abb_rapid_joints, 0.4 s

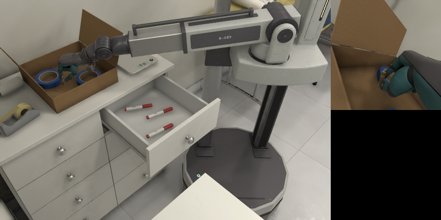R joints 85 83 179 -15 -24 22, 110 -832 238, 3 -38 -92, -11 -92 38, 0, tips 14 39 122, 16 62 122, 7 32 71, -8 29 65, -17 31 57. Torso joints 682. Camera 1121 -397 1025, -73 -1 -69, -2 100 1
MoveAbsJ [85.4,82.6,178.7,-15.4,-24.2,22.4], vmax, fine, tool0;
g_MoveTo 0.0;
Set_thumb [14.0,39.5,122.2];
Set_index [15.9,61.7,122.0];
Set_middle [6.7,32.3,71.1];
Set_ring [-8.0,28.6,65.0];
Set_little [-16.8,31.3,56.6];
Set_torso [681.6];

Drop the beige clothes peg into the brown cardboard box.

MoveAbsJ [85.4,82.7,178.3,-15.6,-24.5,22.4], vmax, fine, tool0;
Set_thumb [15.0,39.5,122.2];
Set_index [15.9,60.7,122.1];
Set_middle [6.8,32.2,71.1];
Set_ring [-8.2,28.8,64.0];
Set_little [-16.4,31.3,57.3];
